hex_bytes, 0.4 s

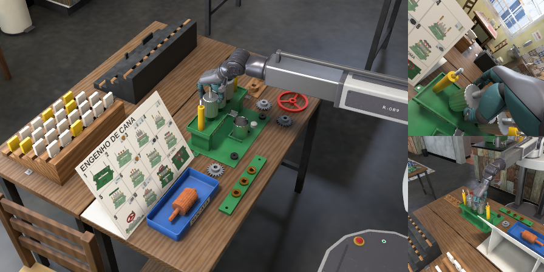R 21 1119 1330, 8 99 11, -86 1 51, 55, tips 16 13 122, 24 84 123, 6 83 123, -8 29 65, -17 31 57. Base. Camera 1324, 0 70 71, 100 0 0

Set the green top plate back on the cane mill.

79A7F94E08008008003707FD7B780C8018527F88018338047F480D8697EC80A891800800800
